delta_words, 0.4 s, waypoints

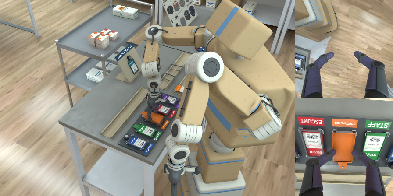R 28 1153 1169, -1 100 1, -47 0 -88, 41, tips 0 -29 146, 0 28 146. L 91 978 609, 0 100 0, -9 0 -100, 53, tips 0 35 146, 0 -35 147. Base. Camera 1204, 0 66 75, 100 0 0

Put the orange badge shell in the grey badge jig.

R right 2 down 6 near 2 cw 1 close 15t500516495i500477492 L right 0 close 1t500500500i500499500 B500500500
